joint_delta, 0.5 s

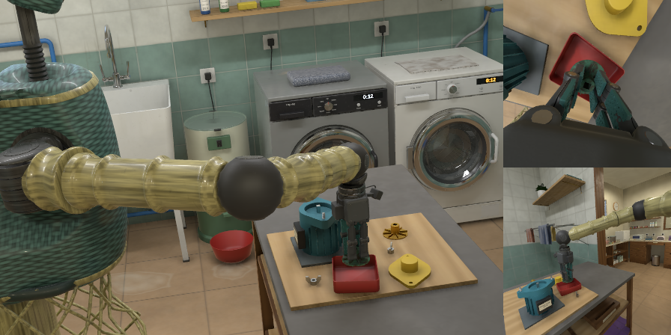R joints 95 29 73 98 92 74 53, 751 -22 100, 1 1 -100, 26 -97 0, 21. Torso joints 736. Camera 630 -1585 934, -7 93 -36, 100 4 -9

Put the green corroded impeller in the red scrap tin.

R496497497495502499497479
